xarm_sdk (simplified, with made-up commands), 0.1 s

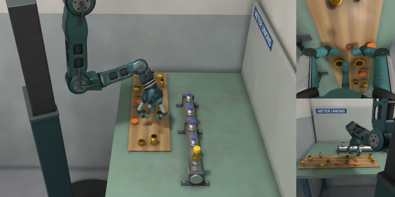R 340 -62 878, 0 0 -100, -51 86 0, 34, tips 0 -25 137, 22 13 137, -22 13 137. Base. Camera -158 -1288 1960, 29 75 -60, 93 -36 0
arm.set_servo_cartesian([340.1, -62.2, 877.6, -179.8, -0.1, -149.4])
arm.set_gripper_position(195)
arm.move_thumb(0.0, -25.3, 136.8)
arm.move_index(21.8, 12.6, 136.7)
arm.move_middle(-21.9, 12.7, 136.7)
base.move(0.0, 0.0, 0.0)

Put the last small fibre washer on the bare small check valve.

arm.set_servo_cartesian([328.9, -57.8, 857.5, -180.0, -0.2, -149.4])
arm.set_gripper_position(198)
arm.move_thumb(0.0, -26.1, 136.1)
arm.move_index(22.1, 12.7, 136.8)
arm.move_middle(-22.2, 12.8, 136.8)
base.move(0.1, 0.0, 0.0)
